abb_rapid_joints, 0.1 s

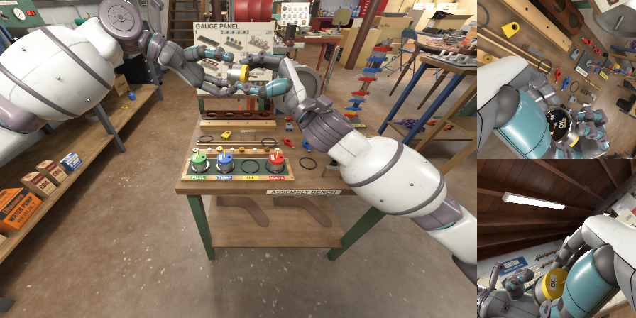R joints 78 45 -41 122 -7 -15 132, 748 -16 301, 26 97 1, 82 -23 52, 43, tips 21 20 153, 29 84 154, 5 83 154. L joints 110 45 -55 98 116 -69 110, 760 25 299, -26 -97 0, -42 11 90, 68, tips 22 -14 153, 30 -102 155, 5 -102 155. Torso joints 274. Base. Head 0 43. Camera 263 0 447, 73 0 -68, 0 -100 0
T_ROB_R: MoveAbsJ [78.3,44.9,-41.4,121.6,-7.3,-15.1,132.3], vmax, fine, tool0;
T_ROB_R: g_MoveTo 43.4;
T_ROB_R: Set_thumb [21.3,20.0,153.1];
T_ROB_R: Set_index [29.5,84.0,154.4];
T_ROB_R: Set_middle [5.3,83.4,154.4];
T_ROB_L: MoveAbsJ [109.8,45.1,-54.6,98.1,115.8,-68.6,110.1], vmax, fine, tool0;
T_ROB_L: g_MoveTo 68.2;
T_ROB_L: Set_thumb [21.9,-13.8,153.3];
T_ROB_L: Set_index [30.3,-102.5,154.9];
T_ROB_L: Set_middle [5.4,-102.5,154.7];
Set_torso [273.6];
Set_base [0.0,0.0,0.0];
Set_head [0.1,43.0];

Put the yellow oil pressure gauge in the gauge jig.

T_ROB_R: MoveAbsJ [78.8,45.9,-41.9,122.1,-6.7,-15.6,132.3], vmax, fine, tool0;
T_ROB_R: g_MoveTo 28.7;
T_ROB_R: Set_thumb [22.5,42.1,149.4];
T_ROB_R: Set_index [29.1,68.9,150.4];
T_ROB_R: Set_middle [5.8,75.5,151.5];
T_ROB_L: MoveAbsJ [109.7,45.4,-54.4,97.8,116.1,-69.0,109.6], vmax, fine, tool0;
T_ROB_L: g_MoveTo 69.1;
T_ROB_L: Set_thumb [22.1,-13.5,153.3];
T_ROB_L: Set_index [30.2,-102.8,154.9];
T_ROB_L: Set_middle [5.8,-102.4,154.8];
Set_base [0.1,-0.2,0.0];
